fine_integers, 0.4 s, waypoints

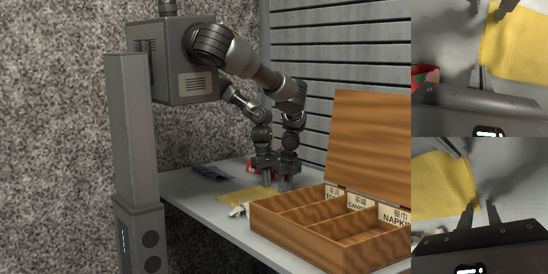R 500 -20 18, -8 13 -99, 100 1 -8, 30. L 489 86 17, 0 -12 -99, -100 -1 0, 3. Base. Camera -636 -1492 639, 46 86 -21, 87 -48 -6
49995,-1956,1785,-21119,-21282,-534,2961,48903,8615,1724,21718,-21494,1277,345,0,0,0

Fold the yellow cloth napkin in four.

49979,-1872,1308,-21116,-21278,-525,2961,48779,8703,1377,21714,-21508,1248,0,-1,-1,-2
